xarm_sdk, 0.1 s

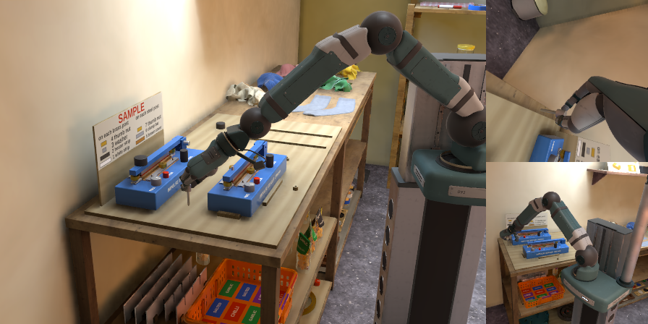R 159 -701 140, -41 -49 -76, 77 -64 0, 4, tips 16 33 124, 16 60 126, 6 45 63. Base. Camera 1387 -474 701, -93 -7 -37, -8 100 1
arm.set_servo_cartesian([159.2, -701.2, 140.0, 180.0, 40.1, 50.0])
arm.set_gripper_position(35)
arm.move_thumb(15.9, 33.4, 123.9)
arm.move_index(15.6, 59.5, 125.7)
arm.move_middle(6.4, 45.1, 62.7)
base.move(0.0, 0.0, 0.0)

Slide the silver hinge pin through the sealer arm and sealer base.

arm.set_servo_cartesian([158.4, -702.2, 139.9, 179.8, 39.9, 50.2])
arm.set_gripper_position(0)
arm.move_thumb(17.2, 42.6, 121.2)
arm.move_index(16.7, 50.7, 123.1)
arm.move_middle(6.4, 45.2, 62.8)
base.move(30.5, -1.6, -6.4)
